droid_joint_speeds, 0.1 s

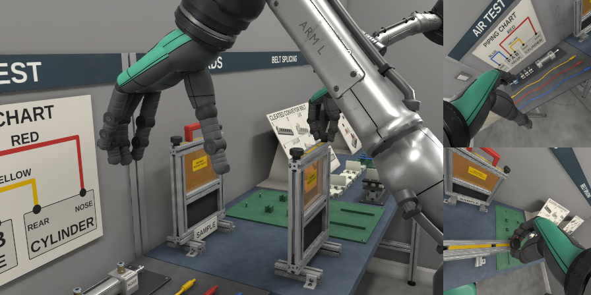R joints 147 39 -118 126 91 -89 106, 406 -137 279, -2 -6 -100, 87 -50 1, 18, tips 13 30 125, 24 64 126, 6 63 125, -10 43 56, -22 42 51. L joints 12 78 39 109 83 -102 12, 380 459 360, 0 0 -100, -100 0 0, 96, tips 15 12 123, 21 -106 124, 4 -106 125, -13 -107 122, -28 -104 102. Torso joints 295. Base. Camera 105 806 465, 51 -83 -21, -85 -52 -2

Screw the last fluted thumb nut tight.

[0.00, 0.01, -0.01, 0.02, -0.01, 0.01, 0.02, 0.96, 0.000, 0.000, 0.000, 0.000, 0.000, 0.000, 0.000, 0.000, 0.000, 0.000, 0.000, 0.000, 0.000, 0.000, 0.000, 0.00, 0.00, 0.00, 0.00, 0.00, 0.00, 0.00, 0.00, 0.000, 0.000, 0.000, 0.000, 0.000, 0.000, 0.000, 0.000, 0.000, 0.000, 0.000, 0.000, 0.000, 0.000, 0.000, 0.000, 0.000, 0.000, 0.00]
